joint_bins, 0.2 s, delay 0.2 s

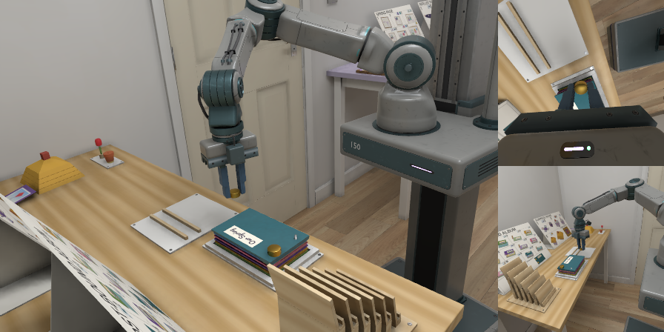R joints -124 -69 -103 107 -73 72 -35, 553 -59 100, 0 0 -100, -99 16 0, 24. Torso joints 543. Base. Camera 939 645 515, -47 -78 -41, -83 55 -9

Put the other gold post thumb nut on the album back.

113 127 132 133 125 131 93 0 129 128 128 128
